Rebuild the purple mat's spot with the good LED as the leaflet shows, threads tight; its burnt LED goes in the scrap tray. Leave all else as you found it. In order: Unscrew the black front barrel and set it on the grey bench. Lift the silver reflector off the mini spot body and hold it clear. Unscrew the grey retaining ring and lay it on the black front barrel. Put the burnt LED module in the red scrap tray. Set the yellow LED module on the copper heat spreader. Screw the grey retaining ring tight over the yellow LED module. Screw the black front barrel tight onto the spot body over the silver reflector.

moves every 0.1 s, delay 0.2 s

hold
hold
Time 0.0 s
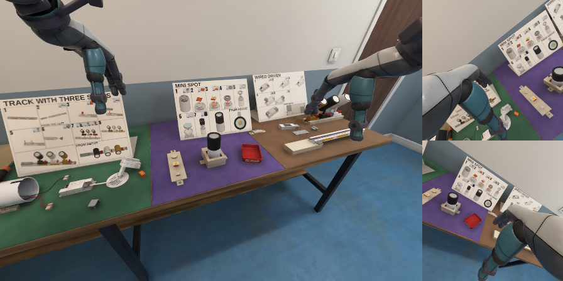C534 R580546341499600501482499598119t521486652i530630654m506630655e673521246 L437534351500600501517501402119t522514652i530370654m506370654e354527264

Ri501500500m501500500
Ri503500500m502500500
Rm503500500
Ri503501500
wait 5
Li501500500m501500500
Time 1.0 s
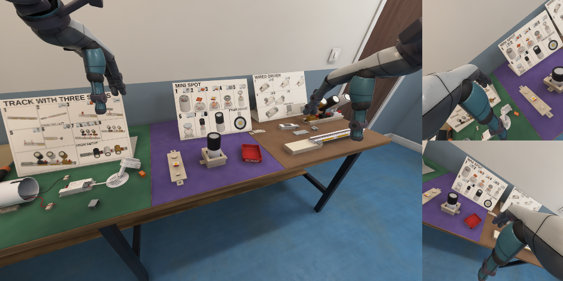C534 R580546341499600501482499598119t521486652i534630654m509630655e673521246 L437534351500600501517501402119t522514652i530370654m506370654e354527264

Li503500500m502500500
Lm503500500
Li503499500
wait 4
B504500494
B513500479
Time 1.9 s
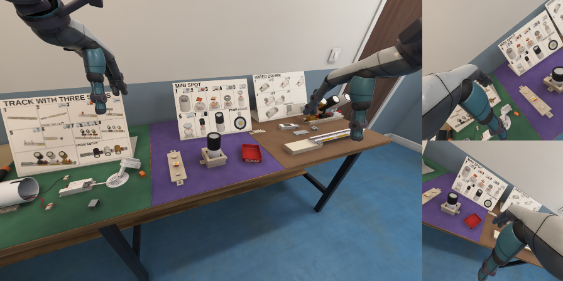C534 R580546341499600501482499598119t521486652i534630654m509630655e673521246 L437534351500600501517501402119t522514652i534370653m509370654e354527264

B525499461
B532499451
B532499452
B523499464
B511499482
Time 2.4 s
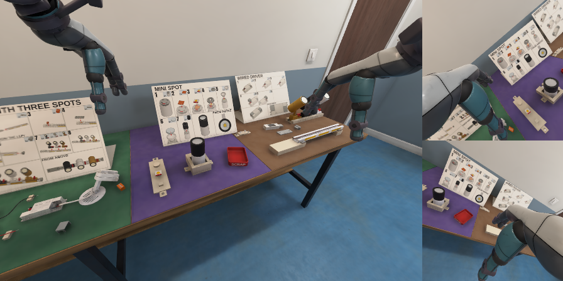C534 R580546341499600501482499598119t521486652i534630654m509630655e672521247 L437534351500600501517501402119t521514652i534370654m509370654e353527259

hold
hold
hold
hold
hold
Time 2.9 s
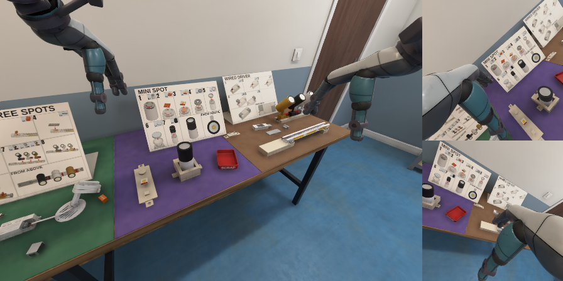C534 R580545342499600501482499598119t521486652i534630654m509630655e673521247 L437534351500600501517501402119t521514652i534370654m509370654e354527265

hold
hold
hold
hold
hold
